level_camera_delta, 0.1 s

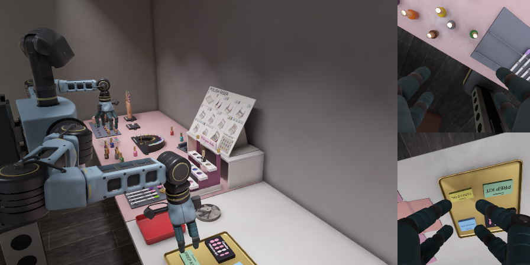R -38 518 604, 12 99 3, -26 0 97, 28, tips 19 -22 131, 19 22 131, -19 22 131, -19 -22 131. L -501 463 1435, -2 100 -4, 86 -1 -51, 80, tips 19 47 131, 19 -49 131, -19 -49 131, -19 49 131. Base. Camera 1458, 0 33 94, 100 1 0

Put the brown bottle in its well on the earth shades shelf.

R500500500t500500500i500500500m500500501r500501500 L484526519496446502481t500489500i500511500m500511500r500489500 B500500500
